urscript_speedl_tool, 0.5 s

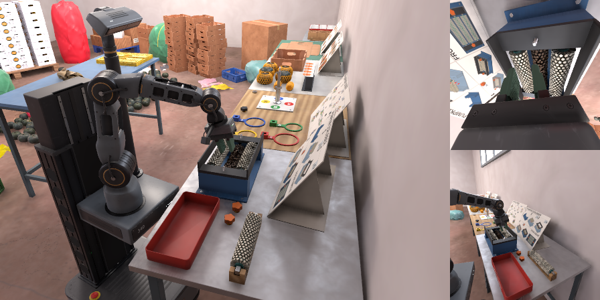R 3 573 999, 29 96 1, -92 27 29, 26. Base. Camera 757, 0 51 86, 100 1 0

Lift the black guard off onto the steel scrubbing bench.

speedl(in_tool([-0.167, 0.131, 0.002, -0.31, 0.07, 0.02]), a=5)
rq_move(184)
set_base([0.000, 0.000, 0.000])
